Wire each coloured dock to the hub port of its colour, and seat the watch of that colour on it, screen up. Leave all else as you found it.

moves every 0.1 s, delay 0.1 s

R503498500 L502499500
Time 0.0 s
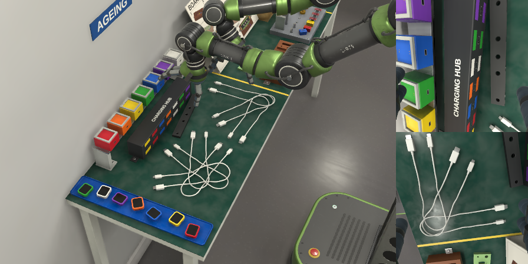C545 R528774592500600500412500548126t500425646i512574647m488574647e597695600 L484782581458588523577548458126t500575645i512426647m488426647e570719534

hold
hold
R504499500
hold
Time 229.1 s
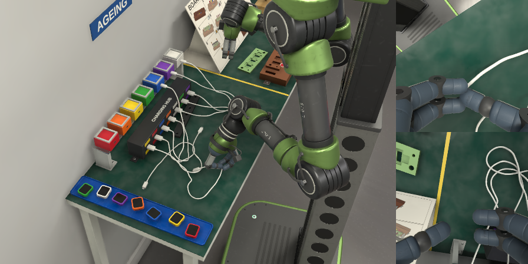C545 R527778626492600501488500401023t500479629i512519630m488519630e611740585 L519807514500600500412500452000t500506630i512497631m488497631e575734448

L508519495
L508522493
L507522493
L505516494
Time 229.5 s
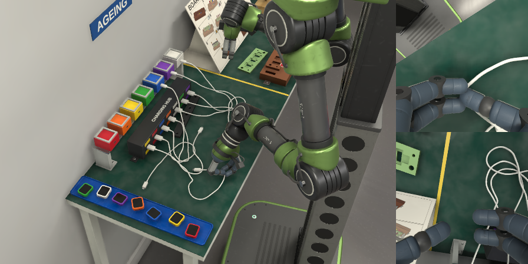C545 R527778626492600501488500401023t500479629i512519630m488519630e611740585 L522814512500600500412500452000t500506630i512497631m488497631e574733447

L503509497
hold
hold
hold
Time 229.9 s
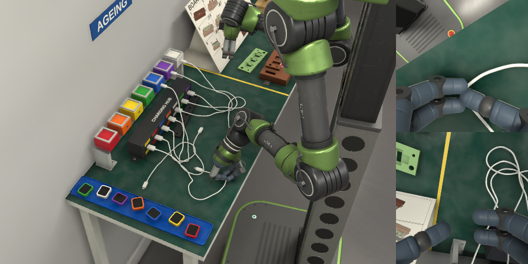C545 R527778626492600501488500401023t500479629i512519630m488519630e611740585 L522816511500600501412500452000t500506630i512497631m488498631e574733447

hold
hold
hold
L500499501
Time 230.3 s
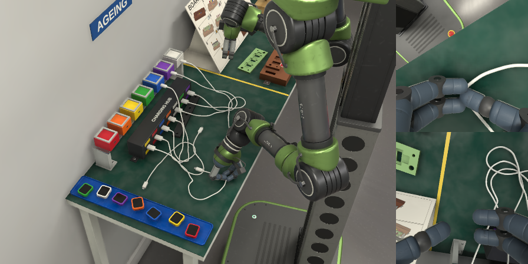C545 R527778626492600501488500401023t500479629i512519630m488519630e611740585 L522816511500600501412500452000t500506630i512497631m488498631e574733447

hold
hold
hold
hold
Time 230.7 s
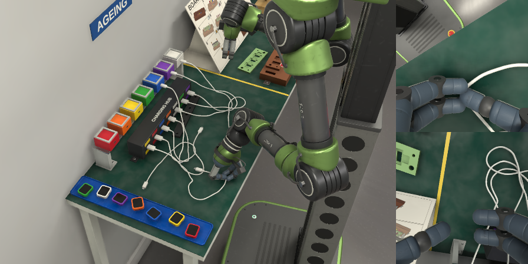C545 R527778626492600501488500401023t500479629i512519630m488519630e611740585 L522816512500600501412500452000t500506630i512497631m488498631e574733447

hold
L496488502
L491477503
L488467505
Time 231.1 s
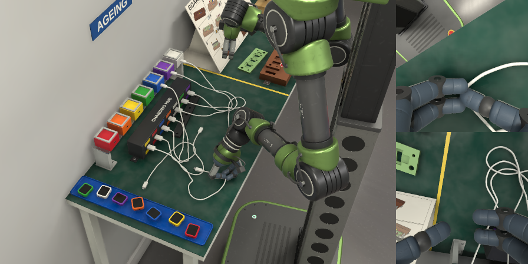C545 R527777626492600501488500401023t500479629i512519630m488519630e611740585 L521813512500600501412501452000t500506630i512497631m488498631e575733447

L487465506
L487464507
L488464508
L490463512
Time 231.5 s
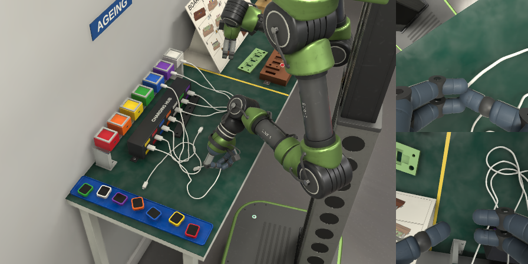C545 R527778626492600501488500401023t500479629i512519630m488519630e611740585 L516800515500600501412501452000t500506630i512497631m488498631e577734450

L493464516
L497473520
L501484523
L506498526
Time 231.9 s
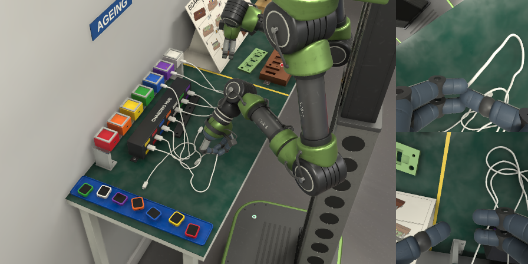C545 R527778626492600501488500401023t500479629i512519630m488519630e611740585 L515792520500600501412500452000t500506630i512497631m488498631e573736454

L509507527
L508508520
L505505511
hold
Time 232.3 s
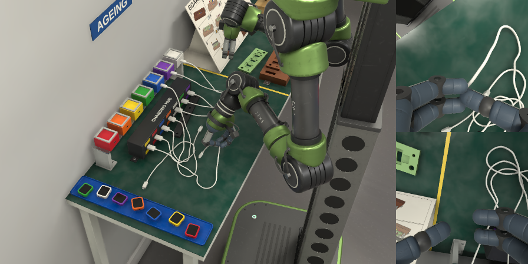C545 R527778626492600501488500401023t500479629i512519630m488519630e611740585 L517794527500600500412500452000t500506630i512497631m488498631e567738457

hold
hold
hold
hold
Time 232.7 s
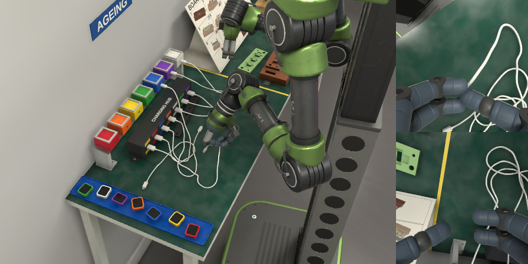C545 R527778626492600501488500401023t500479629i512519630m488519630e611740585 L517794528500600501412500452000t500506630i512497631m488498631e567738457

hold
hold
hold
hold
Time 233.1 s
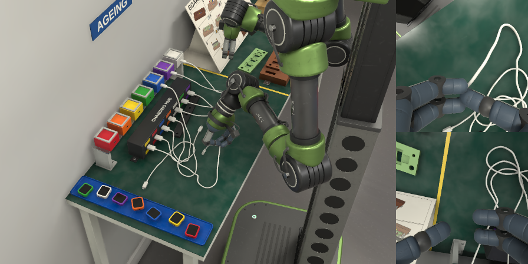C545 R527778626492600501488500401023t500479629i512519630m488519630e611740585 L517794528500600501412500452000t500506630i512497631m488498631e567738457

hold
hold
L500500500
hold
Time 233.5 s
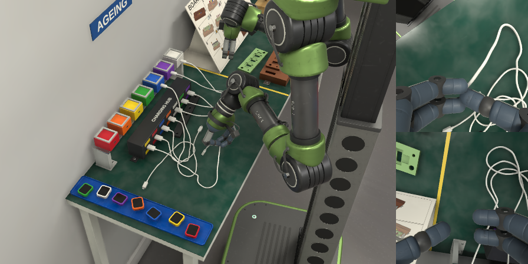C545 R527778626492600501488500401023t500479629i512519630m488519630e611740585 L517794528500600501412500452000t500506630i512497631m488498631e567738457

hold
L507505501500503500500
L514510502500505500500
L518518498500507500500
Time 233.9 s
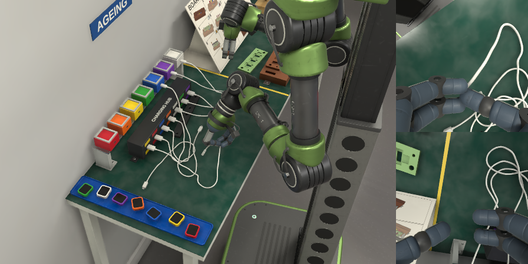C545 R527778626492600501488500401023t500479629i512519630m488519630e611740585 L519795528500600500411500454000t500506630i512497631m488498631e566738456

L517522493500507500500
L515526489500506500500
L513526487500505500500
L511525488500505500500
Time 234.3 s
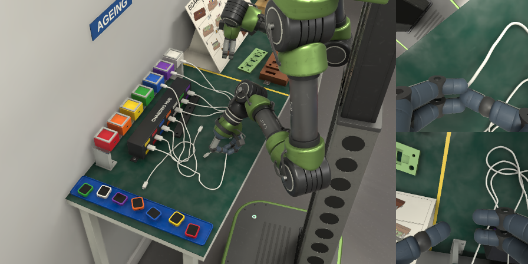C545 R527778626492600501488500401023t500479629i512519630m488519630e611740585 L524803525500600500408500461000t500506630i512497631m488498631e565736451

L510524489500504500500
L508523490500504500500
L507522491500503500500
L506521491
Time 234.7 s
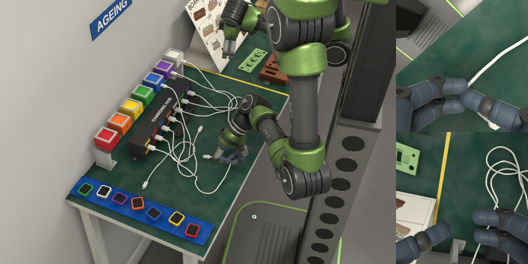C545 R527778626492600501488500401023t500479629i512519630m488519630e611740585 L527811522500600500406500465000t500506630i512497631m488498631e565735447

L504519493500502500500
L503513495t500498497i500500498m500500498
Lt500507499i500491499m500491499
Lt500513500i500486500m500486499
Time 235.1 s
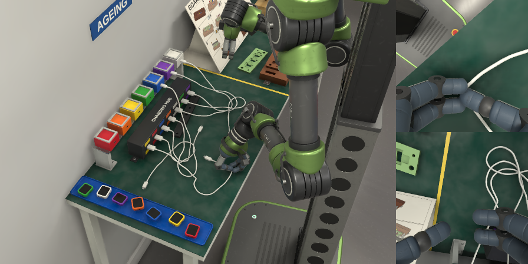C545 R527778626492600501488500401023t500479629i512519630m488519630e611740585 L528816520500600500406500467000t500507629i512495630m488496630e564734446

Lt500514501i500485501m500484500
Lt500509501i500490501m500489501
Lt500503500m500495500
Li500499500m500499500
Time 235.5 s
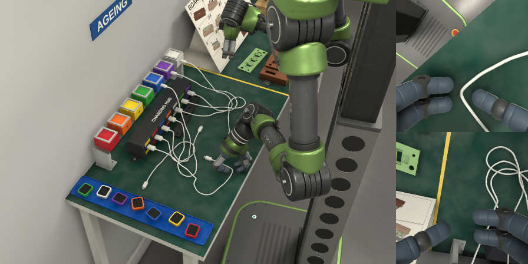C545 R527778626492600501488500401023t500479629i512519630m488519630e611740585 L528816520500600500406500467021t500520629i512481631m488482630e564734446

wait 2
L494483504500498500500t500498499i500501499m500501500
L487467509500493501500t500496498i500503499m500502499
L475460517500480502500t500499500i500501500m500501500
L466465524499467503500t500498499i500502499m500502499
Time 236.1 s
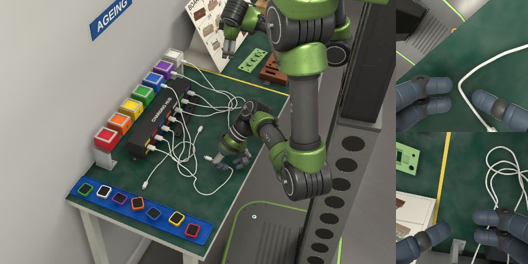C545 R527777626492600501488500401023t500479629i512519630m488519630e611740585 L525810521500600500407500463018t500517628i512483630m488483630e566735449

L459477529497458503500t500501502i500500501m500500501
L459489529496456503500t500501501
L468508522496463503500
L481522513497474502500
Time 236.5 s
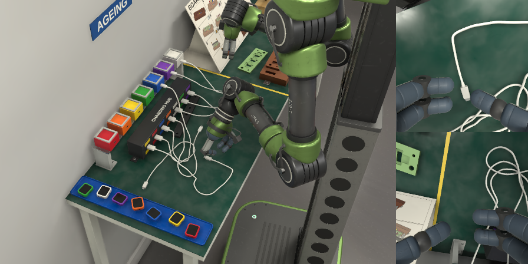C545 R527778626492600501488500401023t500479629i512519630m488519630e611740585 L512803530497600497433496426018t500518630i512483631m488483631e562742470

L492522505498485501500
L498513501
hold
hold
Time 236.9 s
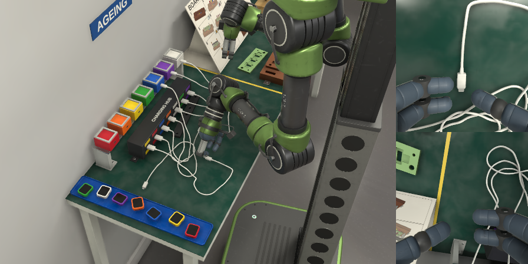C545 R527778626492600501488500401023t500479629i512519630m488519630e611740585 L509809533497600494448493415019t500518630i512483631m488483631e560743476

hold
L501500500
L501505499501499501500
L502513498501496501500
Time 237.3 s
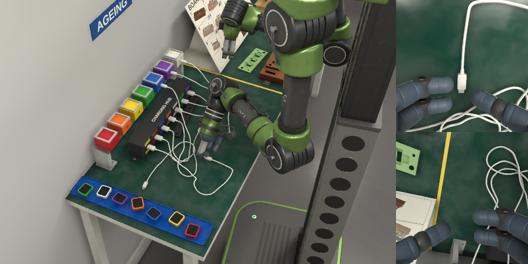C545 R527778626492600501488500401023t500479629i512519630m488519630e611740585 L509810533496600494448493415019t500518630i512483631m488483631e560743476

L502518497500495501500
L502518497500496500500
L501515498
L501511499
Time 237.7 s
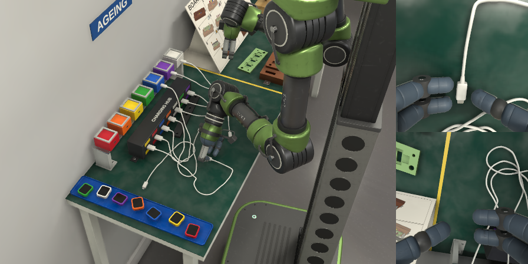C545 R527778626492600501488500401023t500479629i512519630m488519630e611740585 L509816532496600494452493412019t500518630i512483631m488483631e560743476

L501507500
hold
hold
Lt500496500i500504500m500504500
Lt500495500
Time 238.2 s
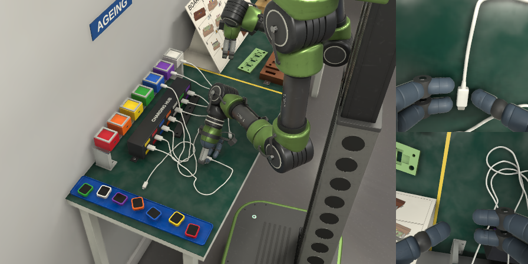C545 R527778626492600501488500401023t500479629i512519630m488519630e611740585 L509817532496600495452494412016t500517630i512485630m488484630e559743477

Li500505500m500505500
Lt500495500i500504500m500505500
Lt500495500i500504500m500504500
Lt500495500i500504500m500505500
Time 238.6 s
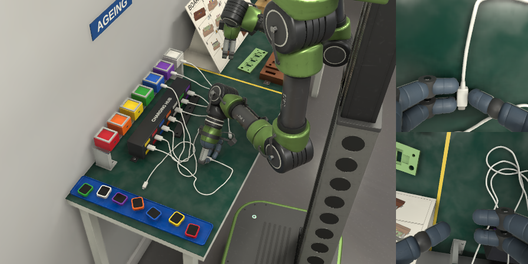C545 R527778626492600501488500401023t500479629i512519630m488519630e611740585 L509817532496600494452493412009t500514630i512489630m488489630e559743477

Lt500499500i500500501m500501500
Lt500497498i500501499m500501499
Lt500496497i500502498m500501498
Lm500502499
